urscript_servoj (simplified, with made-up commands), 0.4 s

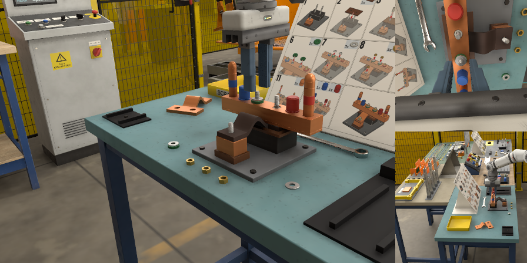R joints 29 41 77 0 62 -130, 613 -313 965, 0 0 -100, -98 -19 0, 26. Torso joints 480. Base. Camera 253 -817 1120, 40 84 -36, 89 -45 -6
servoj([0.5143, 0.7104, 1.3480, -0.0019, 1.0790, -2.2731])
rq_move(195)
set_torso([0.480])
set_base([0.000, 0.000, 0.0000])

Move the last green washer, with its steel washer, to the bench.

servoj([0.5131, 0.7279, 1.3687, -0.0017, 1.0396, -2.2719])
set_base([0.000, 0.000, 0.0001])
